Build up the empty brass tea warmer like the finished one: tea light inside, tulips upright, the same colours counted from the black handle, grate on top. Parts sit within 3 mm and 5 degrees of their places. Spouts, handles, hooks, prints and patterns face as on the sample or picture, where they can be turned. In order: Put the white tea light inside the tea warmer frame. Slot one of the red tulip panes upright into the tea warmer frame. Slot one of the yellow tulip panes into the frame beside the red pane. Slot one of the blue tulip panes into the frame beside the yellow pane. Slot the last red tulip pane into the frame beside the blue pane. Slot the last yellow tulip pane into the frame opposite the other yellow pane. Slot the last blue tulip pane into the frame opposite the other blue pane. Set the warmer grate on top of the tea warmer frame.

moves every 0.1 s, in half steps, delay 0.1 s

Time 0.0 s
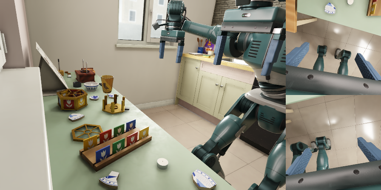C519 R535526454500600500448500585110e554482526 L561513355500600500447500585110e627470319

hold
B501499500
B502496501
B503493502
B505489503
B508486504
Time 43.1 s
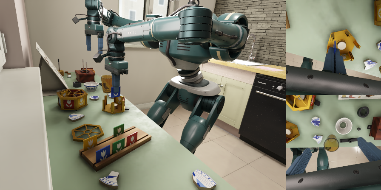C519 R442526477500600500434500575110e449481551 L477556423501600500442500582002e535491372

L468504569500508503500e459502553
L477502550500506503500e469494544
L487502530e483498526
L492500512
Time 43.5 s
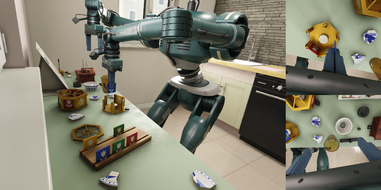C519 R442526477500600500434500575110e449481551 L471557437500600500447500585002e525491383

hold
hold
L500508500
L500516503500502500500
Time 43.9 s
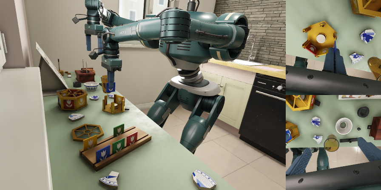C519 R442526477500600500434500575110e449481551 L470557438499600500447500585002e524491385

L499520501
L500522500
L501526499
L501530499
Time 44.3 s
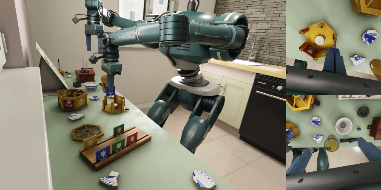C519 R442526477500600500434500575110e449481551 L470562438500600500448500585002e524494385

L500530500
L500530500
L500524500
L500520500
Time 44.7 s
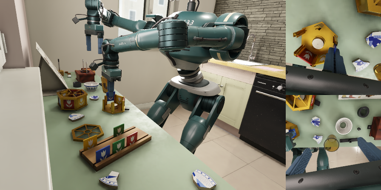C519 R442526477500600500434500575110e449481551 L470568438500600500447500585002e524498386

L500516500
L500512500
L500508500
L500504500
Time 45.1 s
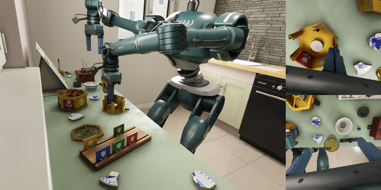C519 R442526477500600500434500575110e449481551 L470572438500600500447499585002e524500386

L500502500
hold
hold
L500502500500500500518
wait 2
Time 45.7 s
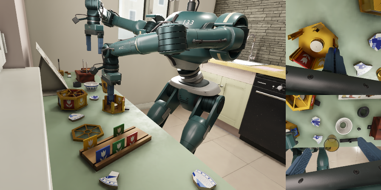C519 R442526477500600500434500575110e449481551 L470572438500600500447500585006e524500386

hold
hold
hold
L500492500
L500482500
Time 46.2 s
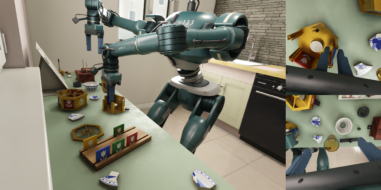C519 R442526477500600500434500575110e449481551 L470572438500600500447500585020e524500386

L502464493
Re500500500 L505444485500498500500e508462485
L515448463500496500500
L527474434500494500500
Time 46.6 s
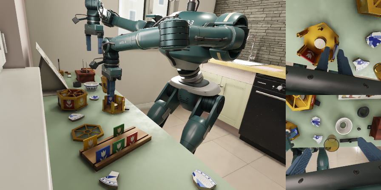C519 R442526477500600500434500575110e449481551 L471564436499600500447499585020e525495384

L532494413501492499500
L535500407500490497500
L537502409499490499500e559494443
L537504406500492500500e560494447
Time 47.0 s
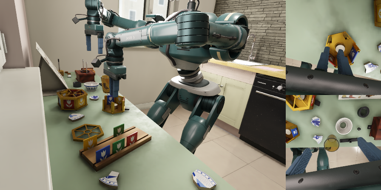C519 R442526477500600500434500575110e449481551 L477561419500600500442500581020e535493371

L535502407500492500500e567494449
L535502407500490500500e565498456
L535502407499490499500e565498461
L534502406499490499500
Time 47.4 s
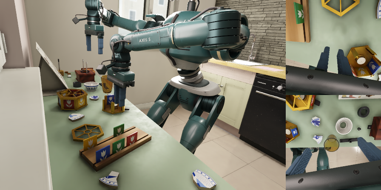C519 R442526477500600500434500575110e449481551 L485562398499600500437499577020e550492360

L534502408500492500500
L535502407500492500500
L534502411500492500500
L532502418500492500500e546496486
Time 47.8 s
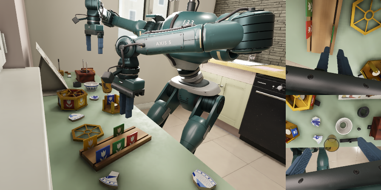C519 R442526477500600500434500575110e449481551 L493562377500600500431500573020e564493353

L524502436499494499500
L514500458499496499500
L508500476
L503500492500498500500
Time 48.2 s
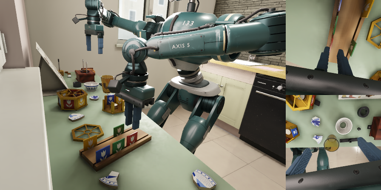C519 R442526477500600500434500575110e449482551 L498562363500600500428500570020e572492351

hold
hold
L500510500
L500522500
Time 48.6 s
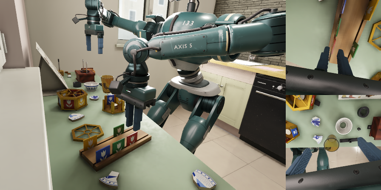C519 R442526477500600500434500575110e449482551 L499562362500600500428500569020e572492350

L499536499
L499542499
L500536500
L499526501
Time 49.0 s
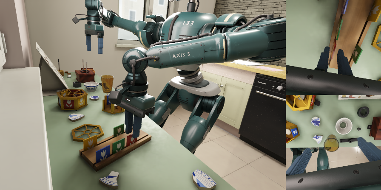C519 R442526477500600500434500575110e449482551 L499569362500600500427500569020e571496351

L499512501
L500504500
hold
L500500500500500500480
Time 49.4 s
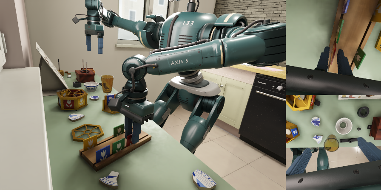C519 R442526477500600500434500575110e449482551 L499573362500600500428500569020e571498351

hold
hold
hold
hold
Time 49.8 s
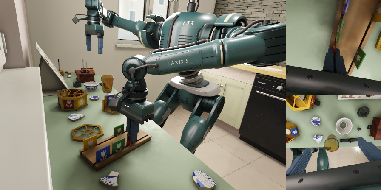C519 R442526477500600500434500575110e449482551 L499573362500600500428500569002e571498351

hold
L500494500
L500482500
L500462500500496500500
L500438500500490500500e507464499
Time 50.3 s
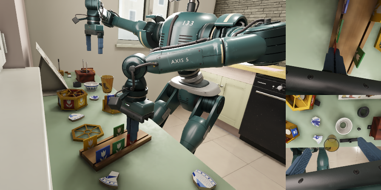C519 R442526477500600500434500575110e449482551 L499571362500600500428500569002e571497351

L494428514500482500500e499462501
L482436537500474500500e481472506
L469458562500470500500e462478512
L461484580501472499500
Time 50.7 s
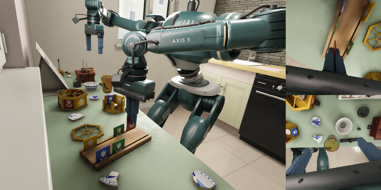C519 R442526477500600500434500575110e449481551 L497557365500600500419500559002e570490351

L457500587501474499500
L455504588500474500500
L455504588499474501500
L455504588500474500500e434494537
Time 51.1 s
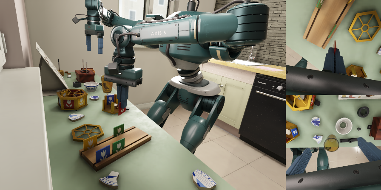C519 R442526477500600500434500575110e449481551 L488555384501600500409500540002e557489356

L455504588500474500500
L455502588500474500500
L455504591501474501500
L455504588501474501500
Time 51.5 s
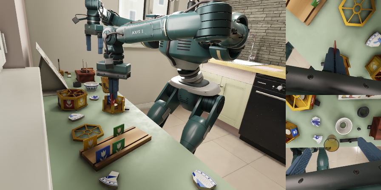C519 R442526477500600500434500575110e449481551 L478556404501600500402501521002e541489366

L457502584499476501500
L461502577499478501500e447500561
L469502562501482501500e463496549
L479502540501488501500e478498533
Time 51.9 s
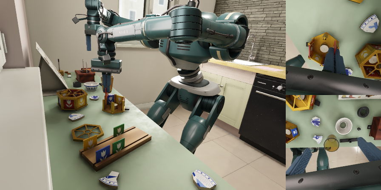C519 R442526477500600500434500575110e449481551 L468557423501600499400501503002e529490379

L489500521500494500500e489502518
L497498508e495500507
Le500500500
hold
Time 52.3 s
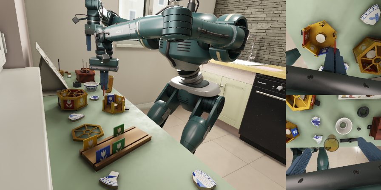C519 R442526477500600500434500575110e449482551 L466557429500600500400500497002e525490384

hold
L500508500
L499516499
L500520500
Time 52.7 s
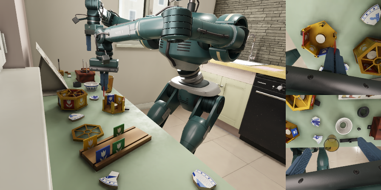C519 R442526477500600500434500575110e449482551 L466558429500600500400500497002e525490384

L500520500
L500524500
L500530500
L500532500
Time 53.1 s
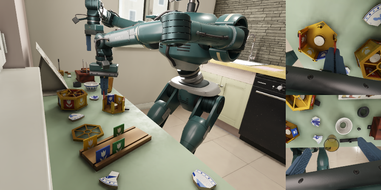C519 R442526477500600500434500575110e449482551 L465563429500600500400500497002e525493384

L500530500
L500526500
L500520500
L501516499
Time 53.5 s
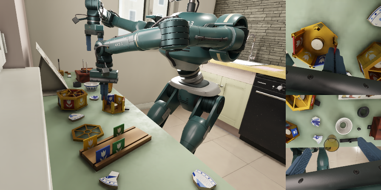C519 R442526477500600500434500575110e449482551 L465570429500600500400500497002e524497384

L501512499
L499508499
L500504500
L500502500
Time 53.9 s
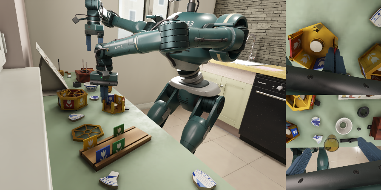C519 R442526477500600500434500575110e449482551 L465572429500600500400500497002e524499384

hold
hold
L500502500500500500518
hold
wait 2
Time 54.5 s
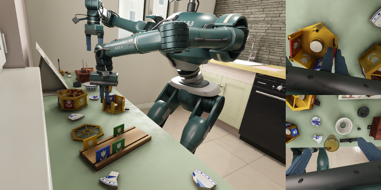C519 R442526477500600500434500575110e449482551 L466572429500600500400500497012e524499384

hold
hold
L500492500
L500480500
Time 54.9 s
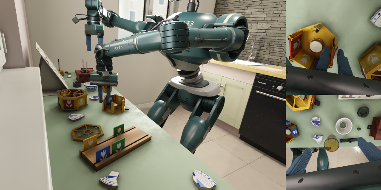C519 R442526477500600500434500575110e449482551 L466572429500600500400500497020e524499384

Re500500500 L499462493500502500500e503472495
L501444480500506500500
L503450455500514500500
L506476422500524500500
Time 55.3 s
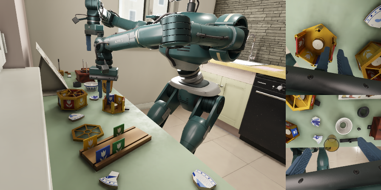C519 R442526477500600500434500575110e449482551 L466564427500600500400500499020e526494383

L507496400500530500500
L506502396500532500500
L505502397500532500500
L506502396500532500500e536496465
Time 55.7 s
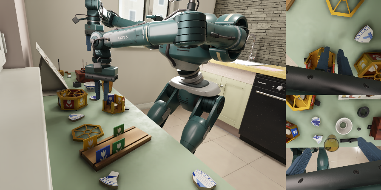C519 R442526477500600500434500575110e449482551 L467561407500600500402500520020e534493373

L508502394500532500500e530500471
L506500396499532499500e531506475
L506502396497532500500e522508480
L505502394499532501500e522506483
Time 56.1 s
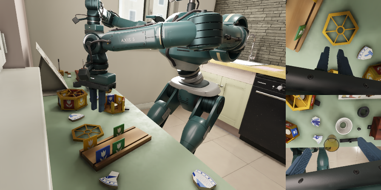C519 R442526477500600500434500575110e449482551 L468562383500600500410500543020e541494366

L506502398500532500500e516508488
L506502407500530500500e507510493
L503502425499524501500e503506497
L502500451497516500500
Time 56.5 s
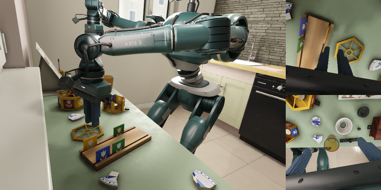C519 R442526477500600500434500575110e449482551 L469562361500600501422500563020e544496363

L500500473499508499500
hold
hold
L500500500499500501500
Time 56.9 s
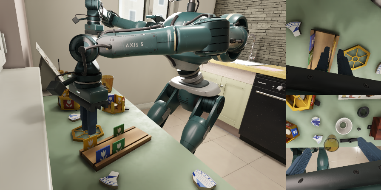C519 R442526477500600500434500575110e449482551 L470562354501600500427500569020e544496364

hold
hold
L501508501
L501520504
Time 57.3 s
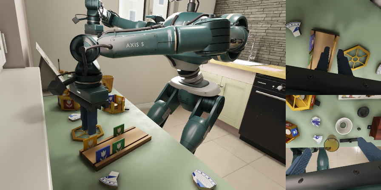C519 R442526477500600500434500575110e449482551 L470562354500600500427500569020e544496363

L501536504
L501544504
L500538500
L500526500
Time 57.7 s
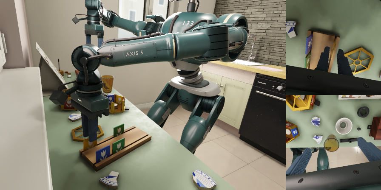C519 R442526477500600500434500575110e449482551 L470569355500600500427500569020e544500364

L500512500
hold
hold
L500500500500500500480
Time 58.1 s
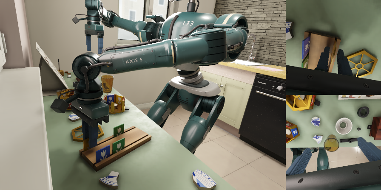C519 R442526477500600500434500575110e449482551 L470573355500600500427500569020e544502364

hold
hold
hold
hold
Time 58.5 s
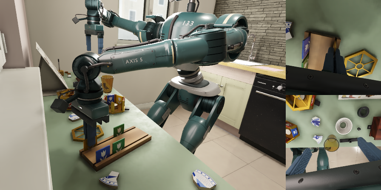C519 R442526477500600500434500575110e449482551 L470573355500600500427500569002e544502364

hold
L500494500
L500482500
L500462500500504500500
L500446500500514500500
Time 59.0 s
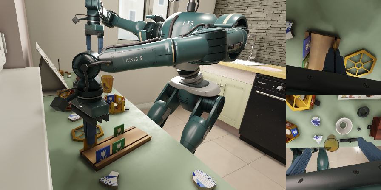C519 R442526477500600500434500575110e449482551 L470571355500600500427500569002e544501364

L501438504500522500500
Re500500500 L501442513501530499500e503464497
L500454527501534499500
L500472543500534500500
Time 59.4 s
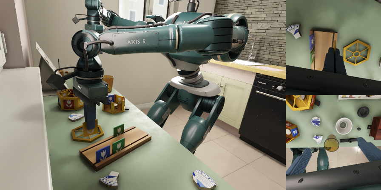C519 R442526477500600500434500575110e449482551 L470559356500600500439500580002e545495363

L501488555500534500500
L502498565500534500500
L500504572500536500500
L500504572501536499500
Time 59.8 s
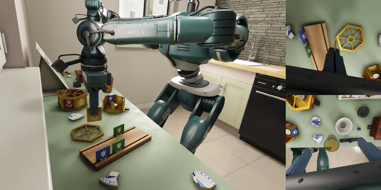C519 R442526477500600500434500575110e449482551 L470555367500600500462500593002e546492362

L501504571501534499500
L501504574500534500500e484492512
L501504574500534500500
L501502571501534499500
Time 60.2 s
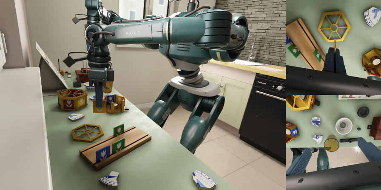C519 R442526477500600500434500575110e449482551 L470556383500600500489500599002e543491364

L501502571501534499500
L501504571500534500500
L500504572500534500500
L500504572500534500500
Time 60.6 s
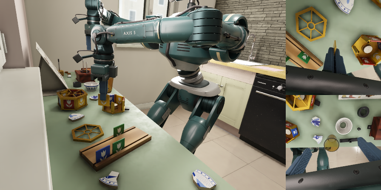C519 R442526477500600500434500575110e449482551 L471556399500600500515500599002e539492368

L502504568500534500500
L502502562500532500500e474498525
L501502550500524500500e479496521
L501502534500516500500e486500515
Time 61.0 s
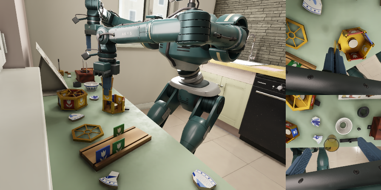C519 R442526477500600500434500575110e449482551 L471557415500600500540500592002e534492373

L500502518501508499500e494498508
Le498496504
hold
hold
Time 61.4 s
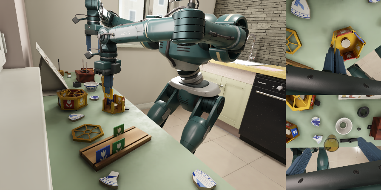C519 R442526477500600500434500575110e449483551 L471557420500600500547500588002e532491375

hold
hold
L499508501500500503500
L497516503
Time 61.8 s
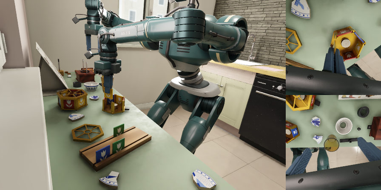C519 R442526477500600500434500575110e449483551 L471557420500600500547500588002e532491375

L499518501
L499520501
L500526500
L500530500
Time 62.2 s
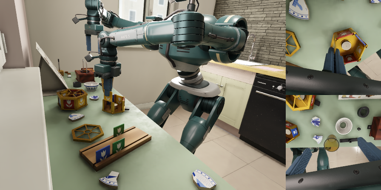C519 R442526477500600500434500575110e449483551 L471561420499600500547500588002e531494375

L500530500
L500530500
L499526499
L500520500
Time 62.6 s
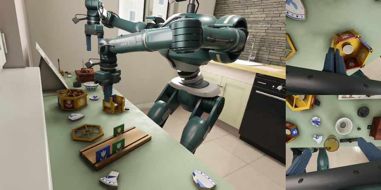C519 R442526477500600500434500575110e449483551 L471568420499600500547500588002e531497376

L501516499
L500512500
L500508500
L500504500
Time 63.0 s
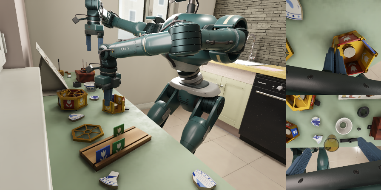C519 R442526477500600500434500575110e449483551 L471571420499600500547500588002e531500376

hold
hold
L500504500500500500518
hold
hold
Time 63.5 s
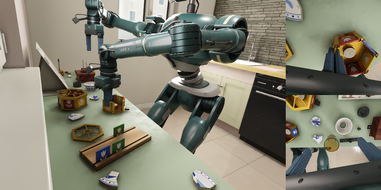C519 R442526477500600500434500575110e449483551 L471572420499600500547500588002e531500376

L500500500
hold
hold
L500492500
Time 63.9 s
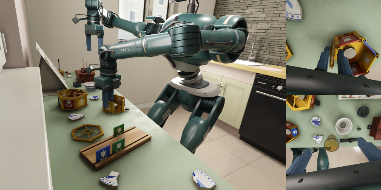C519 R442526477500600500434500575110e449483551 L471572420499600500547500588020e531500376

L500480500
Re500500500 L500462494500498500500e504474496
L502446485500494500500e508466491
L505450469500484500500e518470481
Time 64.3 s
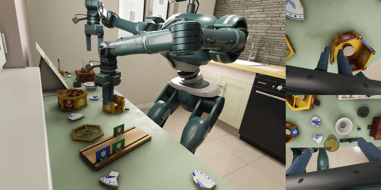C519 R442526477500600500434500575110e449483551 L471568419499600500547500588020e531497375

L507474448500474500500e527482473
L510494433501466499500
L511500428501464499500
L510502427500464500500
